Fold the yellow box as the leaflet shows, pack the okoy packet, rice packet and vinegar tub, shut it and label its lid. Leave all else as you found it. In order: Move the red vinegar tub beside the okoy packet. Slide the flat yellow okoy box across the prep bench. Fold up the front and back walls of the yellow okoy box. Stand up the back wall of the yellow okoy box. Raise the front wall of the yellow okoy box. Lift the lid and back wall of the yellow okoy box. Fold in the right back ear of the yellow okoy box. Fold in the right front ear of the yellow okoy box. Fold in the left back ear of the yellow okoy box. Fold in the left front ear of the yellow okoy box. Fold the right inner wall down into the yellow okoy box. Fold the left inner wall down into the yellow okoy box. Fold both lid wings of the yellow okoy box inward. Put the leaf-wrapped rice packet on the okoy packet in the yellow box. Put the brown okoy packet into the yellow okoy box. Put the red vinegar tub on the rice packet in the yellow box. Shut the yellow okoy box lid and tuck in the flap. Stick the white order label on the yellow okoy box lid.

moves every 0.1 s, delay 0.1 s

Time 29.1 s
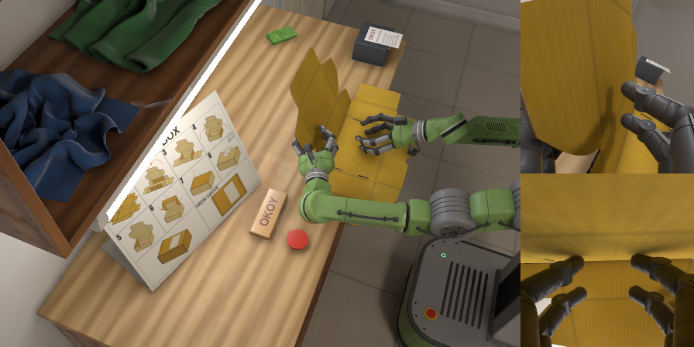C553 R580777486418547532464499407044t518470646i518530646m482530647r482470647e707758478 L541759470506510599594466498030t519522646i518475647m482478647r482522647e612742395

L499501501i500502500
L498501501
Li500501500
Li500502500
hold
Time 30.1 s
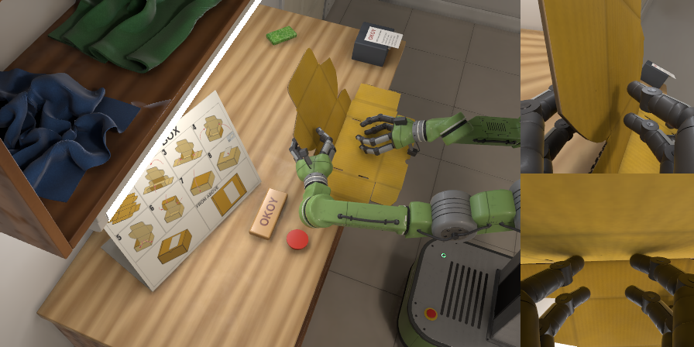C553 R580777486417547531464499407042t518471647i518529647m482525647r482475647e707758478 L536761466497511599590457507039t519527647i518473647m482473647r482527647e613743394

R504507501500494495500m500494500r500506500 L486501465493486498500e519512486
R506496501499486492500t501506500m500494500r500506500 L486497456488485504500e522514485
R519490497499478489500t501506500i500494500m500494500r500506500e505495499 L497495458486493511500t500505500i500495500m500494500r500505500e517507487
R539487490500473490500t500506500i500494500m500494500r500506500e530491497 L516494471486508517500t500511500i500489500m500489500r500511500e508502493
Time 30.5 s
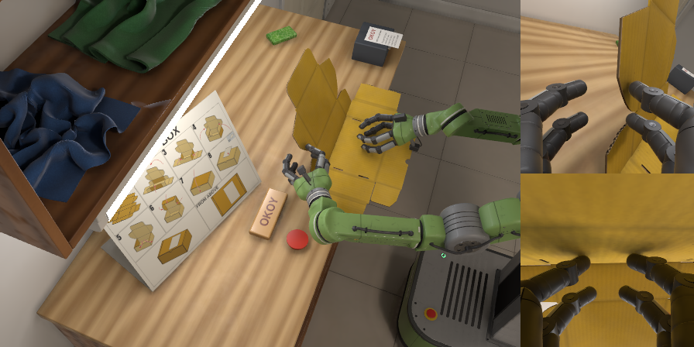C553 R582775485418555516480500402030t518478647i518525647m482518647r482482647e709757478 L531762449479524595589463529042t519529647i518471647m482471647r482529647e621747388

R553491484500472491500t500506500i500494500m500494500r500506500e524493498 L528494484487521520500t500515500i500484500m500485500r500515500e496493494
R558496484500475492500t500506500i500494500m500494500r500506500e541485490 L531495489487526521500t500517500i500482500m500483500r500517500e492493498
R559502485500479494500t500506499i500494499m500494499r500506499e545484487 L529497491487526521500t500517500i500482500m500482500r500518500
R562510486500484496500t500506499i500494499m500494499r500506499e551489484 L525497494486527521500t500512500m500487500e489487502
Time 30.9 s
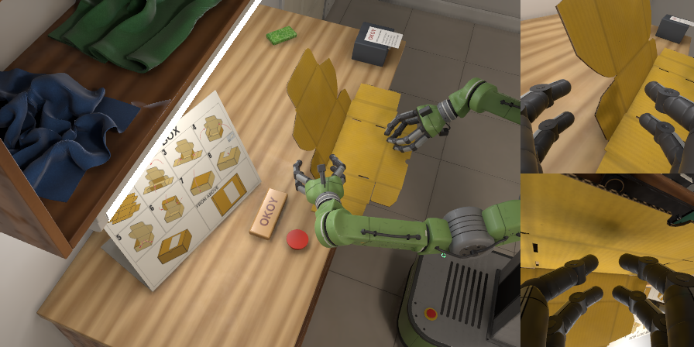C553 R605774478424564489515500401015t518486647i518518647m482511647r482489647e727752474 L543760443499538592600495503083t519550647i518451647m482452647r482549647e620746386

R554522488500490497500t500506500i500494500m500494500r500506500e547497485 L521498497486527520500e486482505
R536533491500495499500i500495500m500495500 L516497499486527520500r500503499
R518547492t500504500i500495500r500503500 L512499503486527520500
R507560493499500501500t500505500i500495500 L509500507487527521500
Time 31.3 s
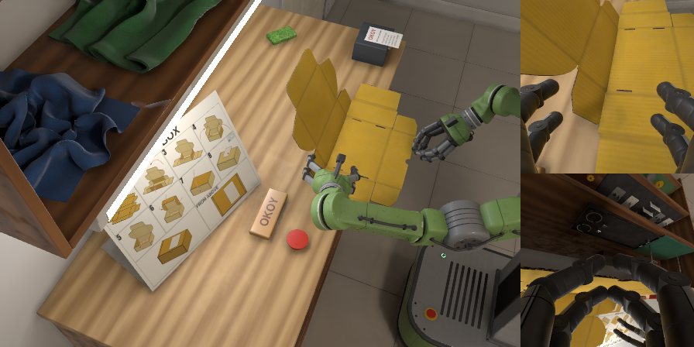C553 R621787473427566482524500403003t518492647i518511647m482507647r482493647e742751470 L550760442517558580592520466095t519556647i518445647m482445647r482556647e615740389

R493554498499501502500i500495500r500503499 L508501511487526521500
R476533508t500502500i500495500 L509501514486525520500
R473513512500501501500t500507497i500490496m500488495r500512495 L511502517486525520500
R485503507t500510495i500485493m500483492r500517492 L512504519486525520500
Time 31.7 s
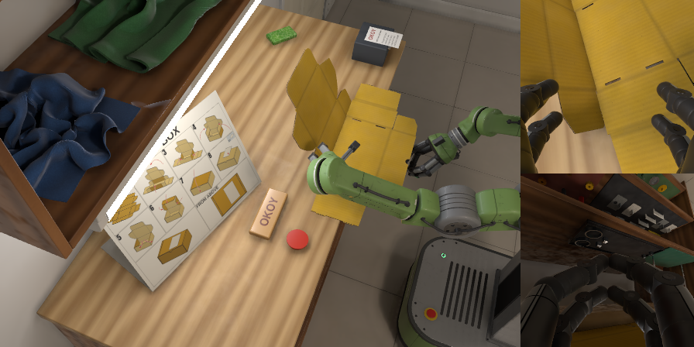C553 R614802475425564482523500403000t518495647i518508647m482506647r482494647e736756471 L554762447522577559564534431095t519556647i518445647m482445647r482556646e612736396

R497500502t500504498i500495497m500493497r500507497e496503501 L513505521486526521500e507494524
Rt500502499i500497498m500495498r500505498e499501500 L513505522487525521500e511494524
L513507523487525520500e513497523
Rt500503498i500495498m500494497r500506497 L513508524487525520500e514501523
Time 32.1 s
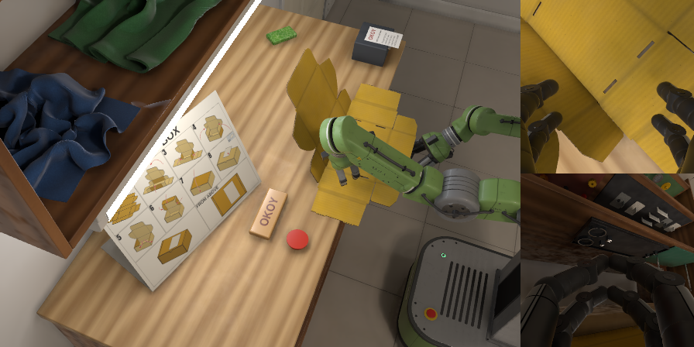C553 R613802476425564483522500403000t518496647i518508647m482506647r482494647e735756471 L558765455514592536523532408095t519556647i518445647m482445647r482556646e616734406

L511509528487525520500e516505525
Re500502500 L509509535487524521500e513511529
L507510537487524521500
L505512535487525521500
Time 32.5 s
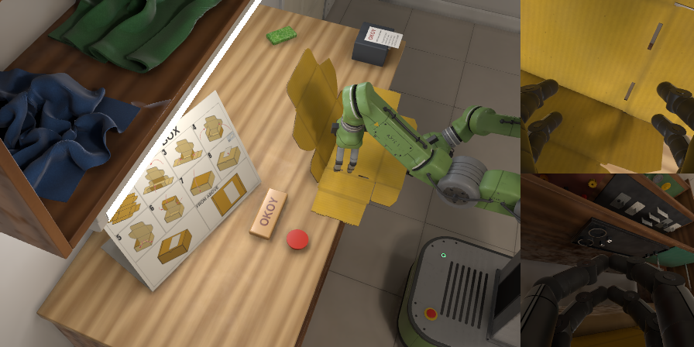C553 R613803476425564483522500403000t518496646i518508647m482506647r482494647e735757471 L561769468495599515481514403095t519556647i518445647m482445647r482556646e622738417

L504519525490520517500
Rm500495497r500505497 L502528512494511510500
Ri500496498 L501529502498504505500
L500523498
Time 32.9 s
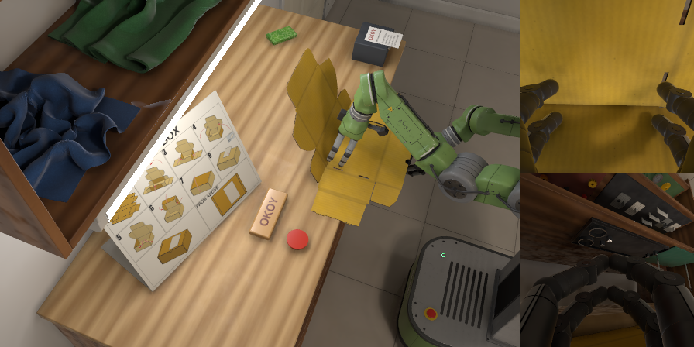C553 R613802476425564483522500403000t518496646i518508647m482506646r482494646e735757471 L562779475481598507461499408095t519556647i518444647m482445647r482556646e627744422

Rr500505498 L501516497
Li500500501
Rt500502499
hold
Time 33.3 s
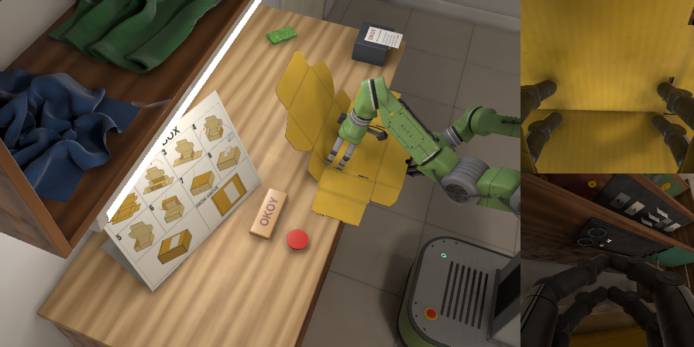C553 R613802475425564483522500403000t518496646i518508646m482506646r482494646e735757471 L561779475480598510461502408096t519556647i518443646m482445647r482556646e627745421

Rm500496498
Li500501502
Rr500504498
R498501501 Lr500499501
hold
Li500501502
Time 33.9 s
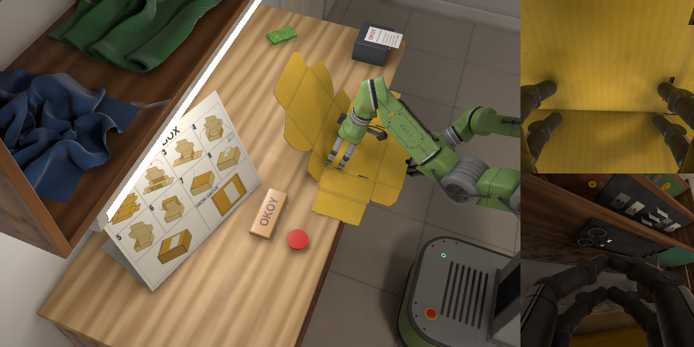C553 R613802476425564483522500403000t518495646i518508646m482506646r482494646e734757471 L561779475481598510461502408096t519556647i518444646m482445647r482556647e627745421

R499500501
Lt499500500
R499498501 Li500501502
R501486501500499500500 Li500501503
